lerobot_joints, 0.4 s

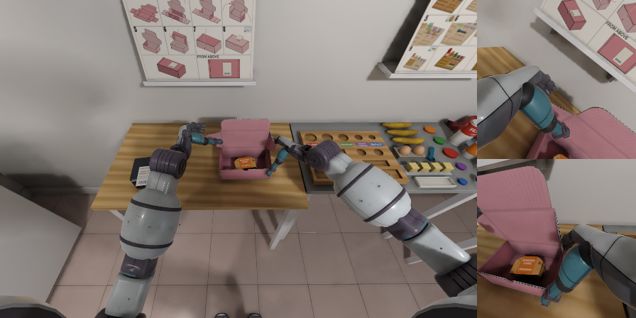R joints 30 43 -36 106 49 -44 49, 647 -126 65, -1 61 -79, 100 0 -1, 119, tips 21 -16 151, 30 130 153, 6 127 155. L joints 14 11 -9 118 9 -53 80, 686 118 171, 54 -70 -47, -76 -64 8, 95, tips 22 1 154, 30 -115 155, 6 -115 154. Torso joints 546. Base. Head 0 52. Camera 132 0 718, 62 0 -79, 0 -100 0
{"right_j1.pos": 30.3, "right_j2.pos": 43.1, "right_j3.pos": -35.8, "right_j4.pos": 105.8, "right_j5.pos": 48.5, "right_j6.pos": -43.5, "right_j7.pos": 48.8, "right_grip.pos": 100, "right_thumb_x.pos": 21.5, "right_thumb_y.pos": -15.9, "right_thumb_z.pos": 150.9, "right_index_x.pos": 29.9, "right_index_y.pos": 129.9, "right_index_z.pos": 153.4, "right_middle_x.pos": 6.5, "right_middle_y.pos": 126.9, "right_middle_z.pos": 154.9, "left_j1.pos": 14.0, "left_j2.pos": 11.0, "left_j3.pos": -8.6, "left_j4.pos": 118.0, "left_j5.pos": 8.6, "left_j6.pos": -52.9, "left_j7.pos": 80.4, "left_grip.pos": 80, "left_thumb_x.pos": 21.8, "left_thumb_y.pos": 1.1, "left_thumb_z.pos": 153.5, "left_index_x.pos": 29.8, "left_index_y.pos": -114.5, "left_index_z.pos": 154.7, "left_middle_x.pos": 6.0, "left_middle_y.pos": -115.0, "left_middle_z.pos": 154.5, "t1.pos": 546.2, "forward.pos": 0.0, "left.pos": 0.0, "turn_left.pos": 0.0, "pan.pos": 0.0, "tilt.pos": 52.0}

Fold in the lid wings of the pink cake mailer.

{"right_j1.pos": 30.1, "right_j2.pos": 43.1, "right_j3.pos": -35.8, "right_j4.pos": 105.8, "right_j5.pos": 48.2, "right_j6.pos": -42.8, "right_j7.pos": 48.4, "right_grip.pos": 91, "right_thumb_x.pos": 18.5, "right_thumb_y.pos": 11.1, "right_thumb_z.pos": 155.9, "right_index_x.pos": 29.5, "right_index_y.pos": 113.0, "right_index_z.pos": 157.7, "right_middle_x.pos": 6.7, "right_middle_y.pos": 114.9, "right_middle_z.pos": 155.8, "left_j1.pos": 9.4, "left_j2.pos": 12.2, "left_j3.pos": -11.0, "left_j4.pos": 123.1, "left_j5.pos": 5.1, "left_j6.pos": -52.8, "left_j7.pos": 84.1, "left_grip.pos": 62, "left_thumb_x.pos": 21.8, "left_thumb_y.pos": -9.9, "left_thumb_z.pos": 153.4, "left_index_x.pos": 29.8, "left_index_y.pos": -103.8, "left_index_z.pos": 154.7, "left_middle_x.pos": 6.1, "left_middle_y.pos": -103.7, "left_middle_z.pos": 154.5, "t1.pos": 545.4, "forward.pos": -0.1, "left.pos": 0.1, "turn_left.pos": 0.0, "pan.pos": -0.1, "tilt.pos": 52.0}
